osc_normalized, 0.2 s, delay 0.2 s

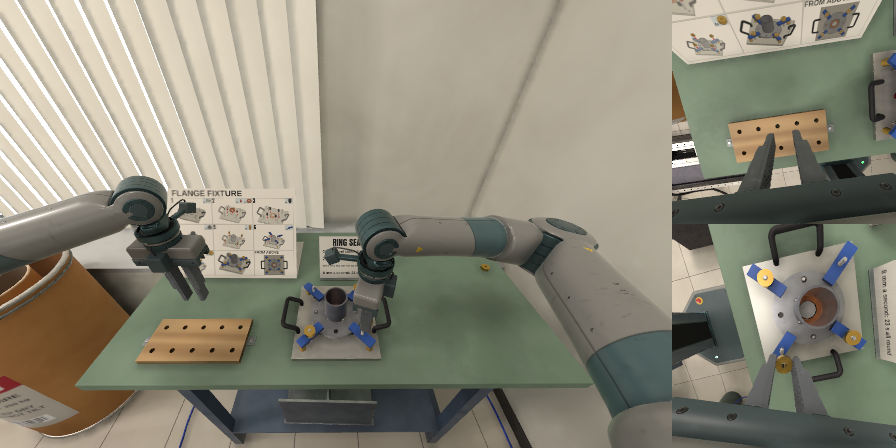R 444 -73 253, 0 0 -100, 94 -34 0, 25. L 486 343 295, 0 0 -100, 0 -100 0, 29. Base. Head 0 35. Camera 143 3 749, 81 0 -58, 0 -100 0

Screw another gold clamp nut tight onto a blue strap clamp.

[0.000, 0.000, 0.000, 0.000, 0.000, 0.000, 0.99, 0.000, -0.002, 0.001, 0.000, 0.000, 0.000, 0.55, 0.000, 0.000, 0.000, 0.000, 0.000]
